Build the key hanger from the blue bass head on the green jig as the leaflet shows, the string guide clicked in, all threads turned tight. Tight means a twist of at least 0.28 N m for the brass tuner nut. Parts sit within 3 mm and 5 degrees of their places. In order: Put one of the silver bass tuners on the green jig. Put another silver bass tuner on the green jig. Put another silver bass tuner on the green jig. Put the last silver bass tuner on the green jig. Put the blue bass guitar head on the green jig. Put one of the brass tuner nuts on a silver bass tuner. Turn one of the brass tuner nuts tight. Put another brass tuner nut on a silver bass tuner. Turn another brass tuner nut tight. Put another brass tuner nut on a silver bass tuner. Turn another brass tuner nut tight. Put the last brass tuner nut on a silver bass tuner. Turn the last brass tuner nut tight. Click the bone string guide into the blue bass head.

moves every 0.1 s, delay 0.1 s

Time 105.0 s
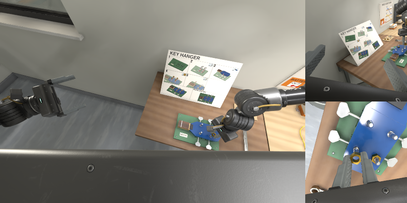C560 R583668294500600499463501593018e637568298 L430599318588507546540539417110e353595222

hold
R499500501
R500501500
R500505500
R501509500501500499500
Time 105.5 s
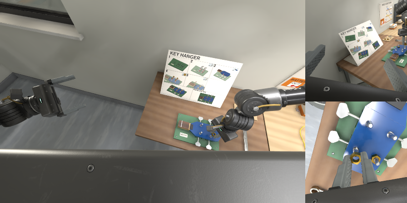C560 R583668294500600499463501593018e637568298 L430599318588507546540539417110e354595222

R501511500
R500512500
R500513500
R500513500
R500508500
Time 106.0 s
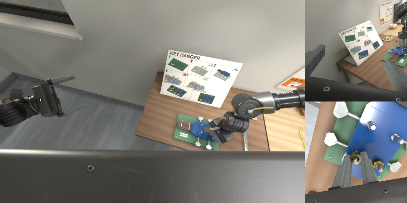C560 R584674294501600500463500593018e637572298 L430599318588507546540539417110e354595222

hold
hold
hold
R500503500500523501500e500500499
R500503500500546501500
R500503500500558500500
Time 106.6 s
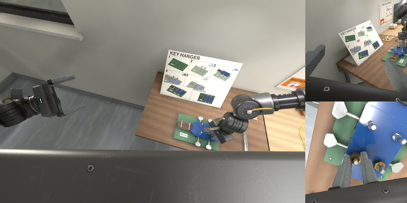C560 R584675294500600500473500596018e637573298 L430599318588507546540539417110e354595222

R499503500500559500500
R499503500501559500500e500503499
R499502500501559500500
R499502500500560500500
R499502500500559500500
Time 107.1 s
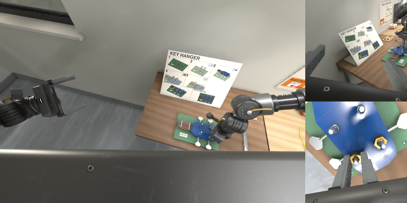C560 R583676294501600500569500573018e637574297 L430599318588507546540539417110e354595222

R499502500501558500500e500503499
R499502500501559500500
R499502501500559500500
R499502501500559500500e500503499
R499502501501559500500
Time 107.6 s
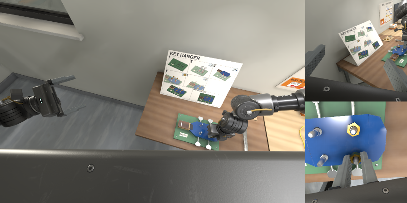C560 R583675294500600500597500477018e637575296 L430599318588507546540539417110e354595222

R499502501501559500500
R499502501500559500500e500502500
R499502501500559500500
R500502501500559500500
R500502501501560500500e501502499
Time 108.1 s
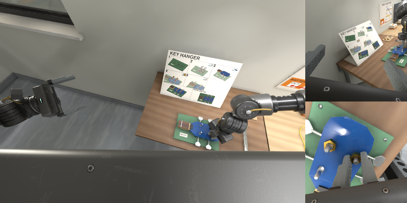C560 R583675294500600500530500405018e637576296 L430599318588507546540539417110e354595222

R500502501501560500500
R500502501500559500500
R500502501500559500500
R500502501500560500500e501502498
R500502501500560500500
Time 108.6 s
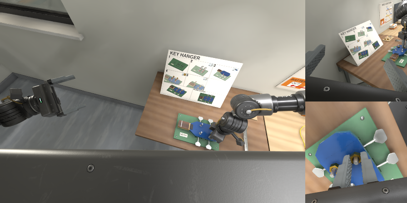C560 R583675294501600500433500426018e638577295 L430599318588507546540539417110e354595222

R500502501500555500510
R500501501500536500509
hold
hold
R500500499
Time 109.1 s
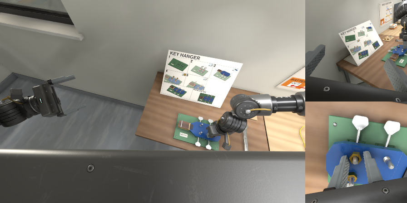C560 R583676294501600499400501491027e638578294 L430599318588507546540539417110e354595222

hold
hold
hold
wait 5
R501500499
hold
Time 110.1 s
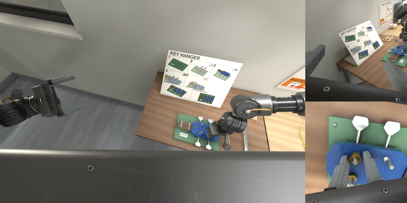C560 R583676294501600499400500490027e638578294 L430599318588507546540539417110e354595222

hold
hold
R500500500500478500500e500497502
R500500500500456500500
R500500500500444501500
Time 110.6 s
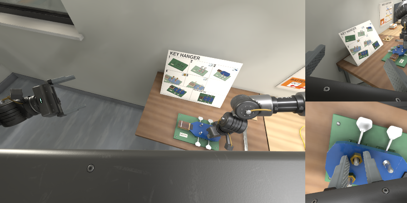C560 R583676294501600500404500471027e638578294 L430599318588507546540539417110e354595222

R500500500500444500500e500498502
R500500500500443500500
R499499500500444500500
R500499500500444500500e500497502
R500500500500444500500
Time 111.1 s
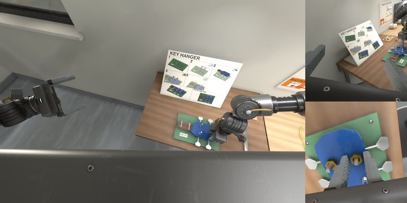C560 R583676294500600500473500404027e638577294 L430599318588507546540539417110e354595222

R500500500500444500500
R500500499500444500500
R501500499500444500500e499497502
R501500500500443500500
R500500501500444500500
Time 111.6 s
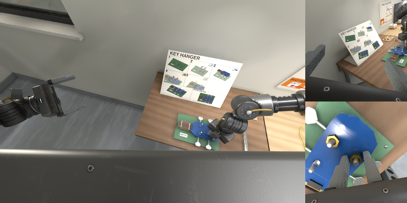C560 R583676294500600500567500426027e637576295 L430599318588507546540539417110e353595222

R500500500500443500500
R500500499500444500500e499497503
R500500500500444500500
R500499500500444500500
R500499500499444500500
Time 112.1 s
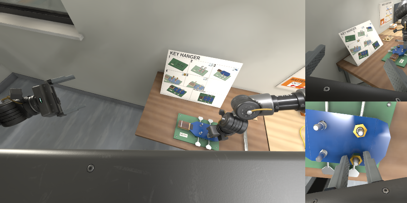C560 R583675294500600500599500517027e637574296 L430599318588507546540539417110e353595222

R500500500500443500500
R500500500500444500500e498497503
R500500499500444500500
R500500500500444500500
R500500500500443500500
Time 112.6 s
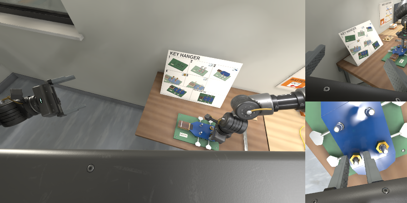C560 R583676294500600500539500592027e636574297 L430599318588507546540539417110e354595222

R500500500500443500500e499497503
R500500500499443500500
R500500500499447500500
R500499500500467500500
R500500500500487500500
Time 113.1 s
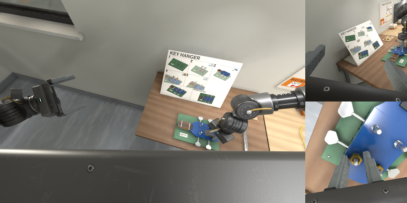C560 R583675294500600500446500584027e636573298 L430599318588507546540539417110e354595222

hold
R500500500500500500473
hold
hold
hold
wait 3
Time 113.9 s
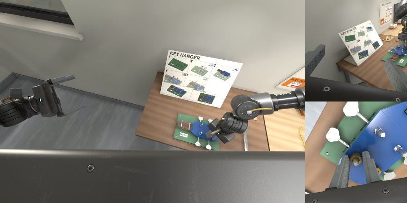C560 R583675294500600500442500582020e636573298 L430599318588507546540539417110e354595222

hold
R500500500500503500500
R500500500500522500500
R501500500500543500500
R501500500500554500500e501500499
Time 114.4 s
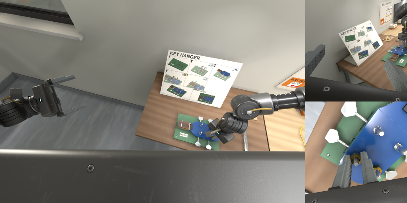C560 R583675294500600500452500588018e636573298 L430599318588507546540539417110e354595222

R500500500500556500500
R500500500500556500500
R500500500500556500500e499501499
R500500500501557500500
R500500500501556500500
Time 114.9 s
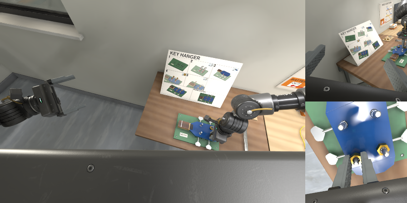C560 R583675294500600500547500588018e637574297 L430599318588507546540539417110e353595222

R500500500500556500500
R500500500500556500500e499501500
R500500500500556500500
R500500500500556500500
R500500500500557500500
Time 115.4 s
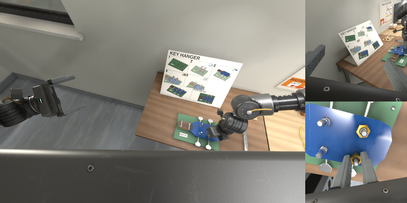C560 R583676294500600500600500508018e637575296 L430599318588507546540539417110e353595222

R500500500500557500500e498501500
R500500500500556500500
R500500500500556499500
R500500500500556499500
R500500500500556500500e500501499
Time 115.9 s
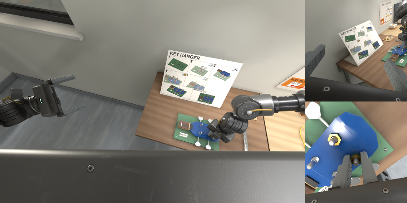C560 R583676294500600500560500420018e638576295 L430599318588507546540539417110e354595222

R500500500500557500500
R500500500500557500500
R500500500500556500500e499500500
R500500500501556500500
R500500500500557500500
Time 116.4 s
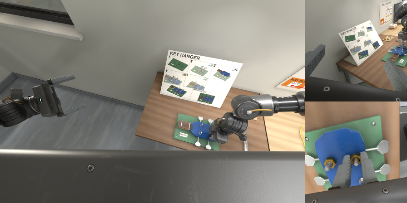C560 R583676294500600500464500407018e638576294 L430599318588507546540539417110e353595222

R500500500500557500500
R500500500500557500500
R500500500500553500510e498500501
R500500500500534500509
R500500500500513500500
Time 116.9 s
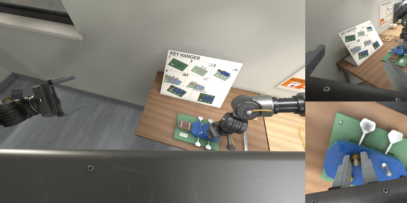C560 R583676294500600500402500479018e638577293 L430599318588507546540539417110e354595222

hold
hold
hold
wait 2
R500500500500478500500
R500500500500455500500
